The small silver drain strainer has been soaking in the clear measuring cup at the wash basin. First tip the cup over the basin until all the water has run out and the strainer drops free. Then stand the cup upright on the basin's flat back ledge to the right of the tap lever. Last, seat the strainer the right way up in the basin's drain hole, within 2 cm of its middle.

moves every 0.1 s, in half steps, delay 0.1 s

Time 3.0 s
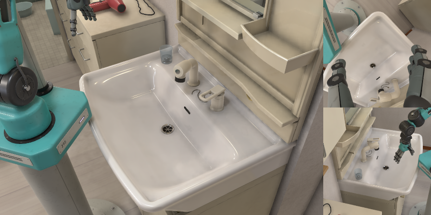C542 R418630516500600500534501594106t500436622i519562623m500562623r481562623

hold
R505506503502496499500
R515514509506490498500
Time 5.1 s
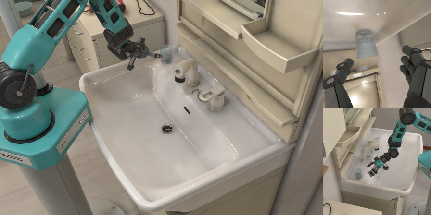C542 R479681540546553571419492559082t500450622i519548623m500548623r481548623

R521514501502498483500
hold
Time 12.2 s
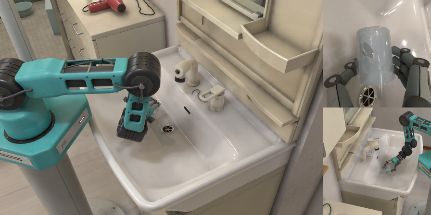C542 R475716487526552582564427526051t500464622i519528623m500530623r481529623

R502504499511522535500
R502504499511520532500
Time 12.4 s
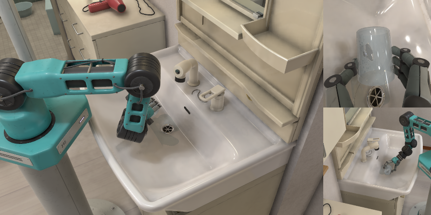C542 R476717487526552582574436518051t500464622i519528623m500530623r481529623

R500502500510518531500
R500502500510518528500
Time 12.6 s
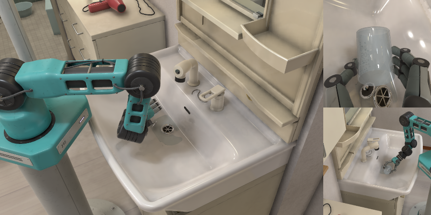C542 R476717487525552582582444510051t500464622i519528623m500530623r481529623

R500500500509520529500
R500500500510520531500
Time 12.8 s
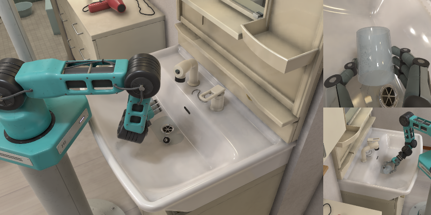C542 R476717487526551582588453502051t500464622i519528623m500530623r481529623

R500500500508516525500
R500500500506510516500
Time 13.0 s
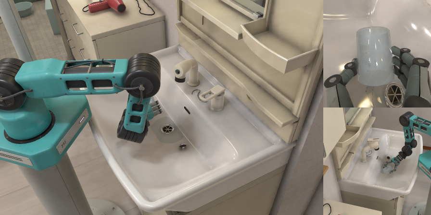C542 R476717487526552582593463494051t500464622i519528623m500530623r481529623

R500500500
hold
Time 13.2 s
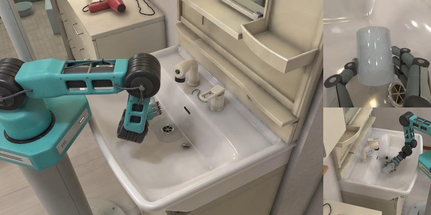C542 R476717487526552582594468491051t500464622i519528623m500530623r481529623

R500500500500500500500
hold
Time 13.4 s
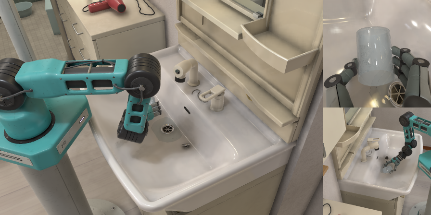C542 R476717487526552582594468491051t500464622i519528623m500530623r481529623

hold
R502496496496496493500
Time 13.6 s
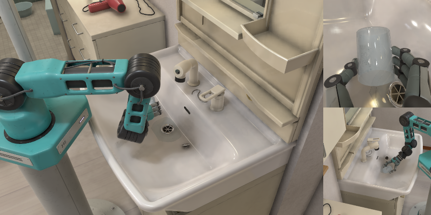C542 R476717487526552582594468491051t500464622i519528623m500530623r481529623

R505492493493490482500
R510484487488482466500
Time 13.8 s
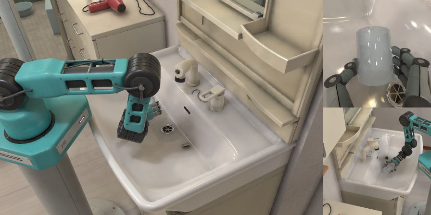C542 R476717486526552581593465493051t500464622i519528623m500530623r481529623

R514478483482474453500
R516474479478468445500
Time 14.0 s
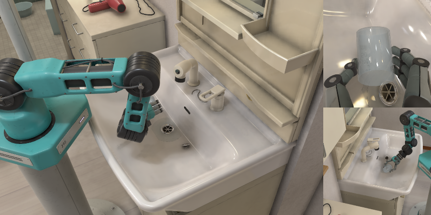C542 R477715485527552581588452502051t500464622i519528623m500530623r481529623

R517472476477466441500
R520468473476464437500
